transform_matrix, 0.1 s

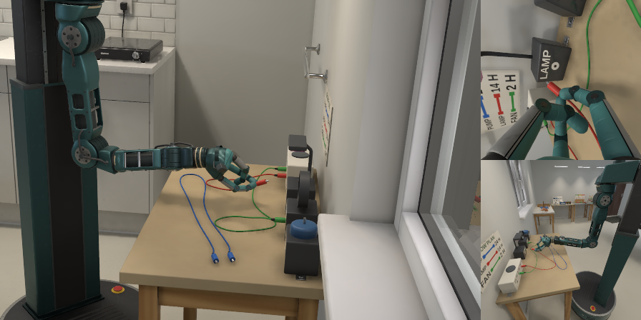R 479 323 831, 54 68 -49, -55 -15 -82, 16, tips 0 29 105, 6 3 148, -11 6 152. Base. Camera 1716 -824 1487, -71 62 -33, 65 76 5
matrix: 0.633 -0.551 0.543 0.479 -0.717 -0.153 0.680 0.323 -0.292 -0.820 -0.492 0.831; gripper: 0.016; thumb: 0.000 0.029 0.105; index: 0.006 0.003 0.148; middle: -0.011 0.006 0.152
base: 0.000 0.000 0.000

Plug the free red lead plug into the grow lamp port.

matrix: 0.644 -0.634 0.428 0.498 -0.693 -0.248 0.677 0.327 -0.323 -0.732 -0.599 0.822; gripper: 0.001; index: -0.003 -0.003 0.141; middle: -0.003 0.001 0.148
